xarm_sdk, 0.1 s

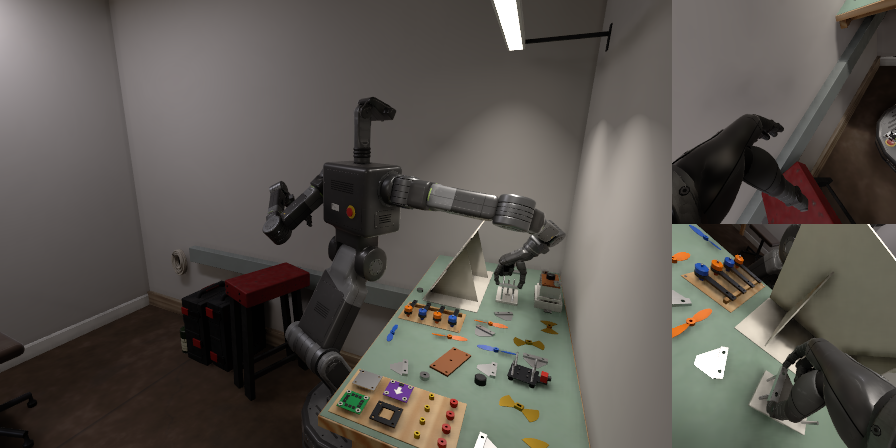R 331 -425 929, 0 0 -100, -49 87 0, 37, tips 15 10 125, 15 81 125, 6 44 66, -10 42 59, -21 41 54. L -6 507 985, 0 0 -100, -100 0 0, 96, tips 15 12 123, 21 -106 124, 4 -106 125, -13 -107 122, -28 -104 102. Base. Camera -849 -1073 1463, 54 80 -25, 83 -56 0
right.set_servo_cartesian([331.2, -425.1, 929.1, -180.0, 0.0, -150.9])
right.set_gripper_position(329)
right.move_thumb(14.9, 10.3, 124.8)
right.move_index(15.0, 81.3, 125.5)
right.move_middle(6.2, 43.6, 66.5)
right.move_ring(-9.6, 42.0, 59.4)
right.move_little(-21.4, 41.0, 53.7)
left.set_servo_cartesian([-6.5, 507.0, 984.9, -180.0, -0.1, -89.9])
left.set_gripper_position(850)
left.move_thumb(15.1, 12.0, 123.1)
left.move_index(21.1, -105.7, 124.2)
left.move_middle(4.0, -106.2, 125.3)
left.move_ring(-12.5, -106.9, 121.5)
left.move_little(-28.1, -104.4, 102.2)
base.move(0.0, 0.0, 0.0)

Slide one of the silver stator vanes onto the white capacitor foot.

right.set_servo_cartesian([331.5, -425.1, 924.5, -180.0, 0.0, -150.9])
right.set_gripper_position(198)
right.move_thumb(15.3, 16.3, 124.7)
right.move_index(15.3, 75.5, 125.2)
right.move_middle(6.0, 43.6, 67.0)
right.move_ring(-9.7, 41.5, 59.9)
right.move_little(-21.2, 41.0, 53.6)
base.move(-0.2, 0.0, 0.0)
